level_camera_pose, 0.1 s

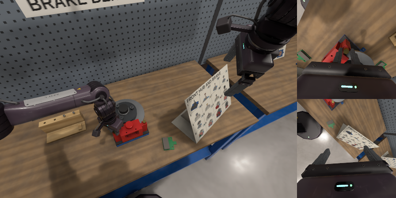R 234 266 311, 0 96 29, 19 -28 94, 110. L -175 657 325, 0 100 0, -88 0 47, 26. Base. Head 0 50. Camera 788, 0 77 64, 100 0 0
R559567328500596529519472594110 L456664331500600500412500547026 B500500500 E500500

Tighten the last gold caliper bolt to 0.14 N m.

L456664331500600500408500538000
